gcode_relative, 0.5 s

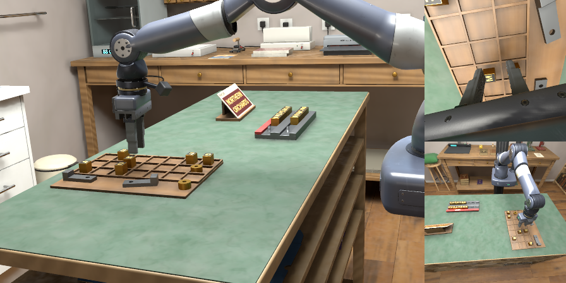R 708 137 924, 4 1 -100, -26 97 0, 36. Base. Camera 13 1096 1243, 45 -86 -26, -89 -45 -6

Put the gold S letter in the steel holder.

G91 G1 X13.9 Y29.1 Z-10.0 A-0.3 B-0.4 C-4.8 S36.0
